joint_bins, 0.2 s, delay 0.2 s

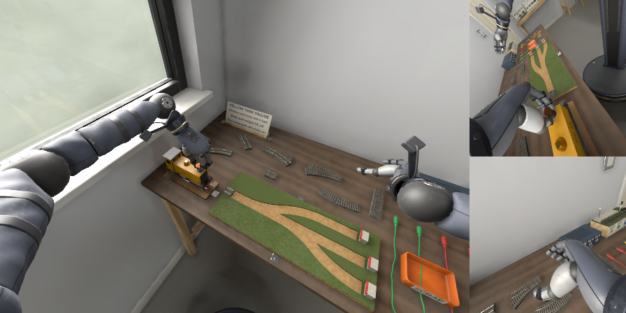R joints 19 85 -38 133 12 -74 156, 499 -401 191, 74 20 -64, 26 -97 0, 75, tips 15 2 124, 21 92 125, 4 92 125, -12 93 122, -28 94 107. L joints 75 29 -79 65 113 -83 -83, 565 123 118, 0 1 -100, 43 90 1, 7, tips 14 -35 124, 24 -57 125, 6 -56 124, -10 -41 57, -22 -41 52. Torso joints 750. Base. Camera 131 1 613, 70 0 -72, 0 -100 0

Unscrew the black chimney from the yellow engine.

128 128 128 128 128 128 128 201 128 128 128 128 128 128 128 128 128 128 128 128 128 128 128 131 144 116 162 90 168 218 0 128 128 128 128 128 128 128 128 128 128 127 127 128 128 128 128 128 128 128
